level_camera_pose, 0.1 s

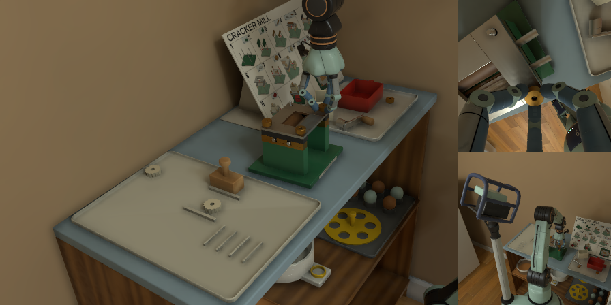R 178 572 1136, 0 100 -1, 100 0 -6, 18, tips 0 -17 146, 15 8 146, -15 9 146. Base. Camera 713, -5 52 86, 100 9 0
R544643534500600499600500494018t500500500i500500500m500500500 B500500500

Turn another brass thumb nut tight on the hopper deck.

R544643534500600499592500461004t500514493i485489490m514489491
